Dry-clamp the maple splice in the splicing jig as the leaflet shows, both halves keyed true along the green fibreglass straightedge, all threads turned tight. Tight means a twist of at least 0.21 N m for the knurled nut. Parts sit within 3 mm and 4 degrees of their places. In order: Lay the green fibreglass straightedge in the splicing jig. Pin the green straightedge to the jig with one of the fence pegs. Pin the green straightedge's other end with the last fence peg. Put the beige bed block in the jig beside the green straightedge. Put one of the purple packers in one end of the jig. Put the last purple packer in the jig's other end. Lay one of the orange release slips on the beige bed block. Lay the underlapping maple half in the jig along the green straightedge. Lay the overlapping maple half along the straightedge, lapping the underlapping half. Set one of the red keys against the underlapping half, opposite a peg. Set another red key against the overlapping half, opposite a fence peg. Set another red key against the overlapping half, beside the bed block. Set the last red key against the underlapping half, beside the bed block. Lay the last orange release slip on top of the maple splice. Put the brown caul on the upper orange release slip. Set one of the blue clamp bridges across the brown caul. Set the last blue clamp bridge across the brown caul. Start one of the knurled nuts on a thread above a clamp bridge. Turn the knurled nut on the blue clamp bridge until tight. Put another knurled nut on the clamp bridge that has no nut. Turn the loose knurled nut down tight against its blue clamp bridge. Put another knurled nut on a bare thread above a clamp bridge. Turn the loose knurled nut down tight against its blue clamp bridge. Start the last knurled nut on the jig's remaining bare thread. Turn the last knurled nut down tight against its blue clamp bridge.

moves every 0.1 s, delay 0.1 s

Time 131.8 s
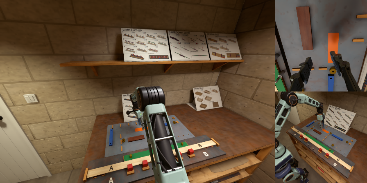C523 R509646411520598503462505592054e510542330

R499500520504510499500
hold
hold
R500499500501500500500
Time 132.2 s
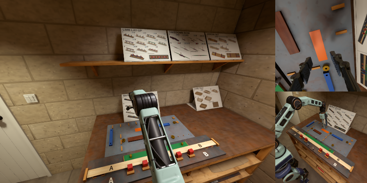C523 R508646420523597504478501598054e507550335

R500500500
hold
hold
R500511500
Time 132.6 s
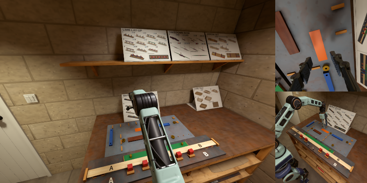C523 R508646420523597505479500598054e507550335

R501523499501500500500
R501532498
R501533498
R501528499
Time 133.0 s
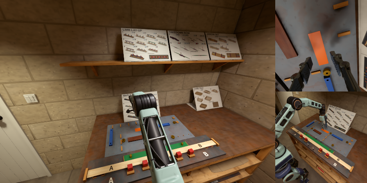C523 R509655420523597506479500598054e506552336

R501519500
R500509499
R500503500
hold
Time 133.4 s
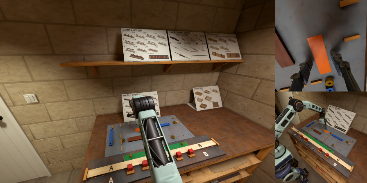C523 R509664420523597506479499598054e506556338

hold
R500500500500499500490
R500500500500499500490
R500500500500500500473
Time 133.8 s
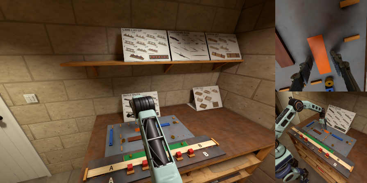C523 R509664420523597506478499598049e506556338

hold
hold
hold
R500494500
